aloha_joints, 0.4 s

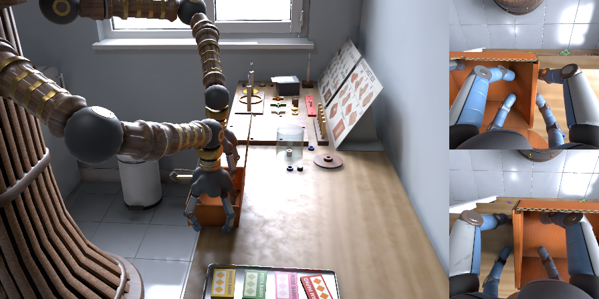R joints 35 74 -114 98 69 -71 24, 618 -108 22, 0 -2 -100, 69 73 -1, 97, tips 0 -59 179, 58 0 179, 0 58 179, -59 0 179. L joints 31 86 -122 102 80 -57 30, 611 94 49, -1 -5 -100, -71 70 -3, 66, tips 0 44 178, 40 0 176, 0 -41 176, -43 1 177. Torso joints 381. Base. Camera 798 -1160 799, -12 88 -45, 99 11 -3
[0.538, 1.505, -2.128, 1.777, 1.392, -0.995, 0.519, 0.34, 0.000, 0.044, 0.178, 0.040, 0.000, 0.176, 0.000, -0.041, 0.176, -0.043, 0.001, 0.177, 0.607, 1.292, -1.982, 1.719, 1.203, -1.241, 0.423, 0.50, 0.000, -0.059, 0.179, 0.058, 0.000, 0.179, 0.000, 0.058, 0.179, -0.059, 0.000, 0.179, 0.381, 0.000, 0.000, 0.000]

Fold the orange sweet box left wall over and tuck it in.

[0.444, 1.513, -2.155, 1.735, 1.381, -1.092, 0.585, 0.23, 0.000, 0.033, 0.174, 0.029, 0.001, 0.173, -0.001, -0.030, 0.174, -0.028, 0.001, 0.173, 0.588, 1.289, -1.994, 1.701, 1.197, -1.255, 0.432, 0.53, 0.000, -0.058, 0.179, 0.061, -0.002, 0.181, -0.001, 0.065, 0.181, -0.059, -0.001, 0.179, 0.381, 0.000, 0.000, 0.000]
